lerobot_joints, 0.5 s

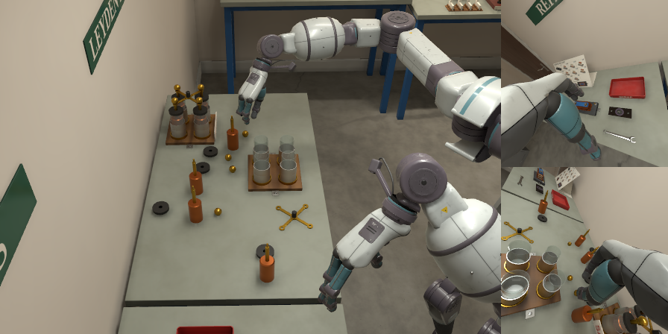R joints 111 116 -85 90 122 -56 -53, 406 -840 191, 8 -5 -100, 96 28 6, 11, tips 21 36 153, 23 80 155, 9 55 93. L joints 112 16 -49 97 46 -113 55, 777 -31 402, 0 0 -100, -100 0 0, 119, tips 22 14 152, 30 -130 154, 6 -130 154. Torso joints 393. Base. Camera 1322 352 1243, -46 -60 -65, -79 62 -1
{"right_j1.pos": 111.3, "right_j2.pos": 116.4, "right_j3.pos": -84.6, "right_j4.pos": 90.3, "right_j5.pos": 122.4, "right_j6.pos": -56.4, "right_j7.pos": -52.6, "right_grip.pos": 9, "right_thumb_x.pos": 21.5, "right_thumb_y.pos": 36.1, "right_thumb_z.pos": 153.0, "right_index_x.pos": 23.2, "right_index_y.pos": 79.7, "right_index_z.pos": 154.6, "right_middle_x.pos": 8.8, "right_middle_y.pos": 54.6, "right_middle_z.pos": 92.8, "left_j1.pos": 112.2, "left_j2.pos": 16.1, "left_j3.pos": -49.3, "left_j4.pos": 97.1, "left_j5.pos": 46.1, "left_j6.pos": -113.1, "left_j7.pos": 55.4, "left_grip.pos": 100, "left_thumb_x.pos": 21.5, "left_thumb_y.pos": 13.6, "left_thumb_z.pos": 151.9, "left_index_x.pos": 29.9, "left_index_y.pos": -129.6, "left_index_z.pos": 153.6, "left_middle_x.pos": 5.8, "left_middle_y.pos": -130.2, "left_middle_z.pos": 154.5, "t1.pos": 392.5, "forward.pos": 0.0, "left.pos": 0.0, "turn_left.pos": 0.0}

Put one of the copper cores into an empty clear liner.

{"right_j1.pos": 112.5, "right_j2.pos": 110.5, "right_j3.pos": -84.6, "right_j4.pos": 75.7, "right_j5.pos": 126.9, "right_j6.pos": -63.1, "right_j7.pos": -59.9, "right_grip.pos": 9, "right_thumb_x.pos": 21.0, "right_thumb_y.pos": 36.2, "right_thumb_z.pos": 153.3, "right_index_x.pos": 22.7, "right_index_y.pos": 79.4, "right_index_z.pos": 154.9, "right_middle_x.pos": 8.4, "right_middle_y.pos": 54.5, "right_middle_z.pos": 93.2, "left_j1.pos": 112.2, "left_j2.pos": 16.1, "left_j3.pos": -49.3, "left_j4.pos": 97.1, "left_j5.pos": 46.2, "left_j6.pos": -113.2, "left_j7.pos": 55.4, "left_grip.pos": 100, "left_thumb_x.pos": 21.5, "left_thumb_y.pos": 13.6, "left_thumb_z.pos": 151.9, "left_index_x.pos": 29.9, "left_index_y.pos": -129.6, "left_index_z.pos": 153.6, "left_middle_x.pos": 5.8, "left_middle_y.pos": -130.2, "left_middle_z.pos": 154.5, "t1.pos": 392.5, "forward.pos": 0.0, "left.pos": -0.1, "turn_left.pos": 0.0}
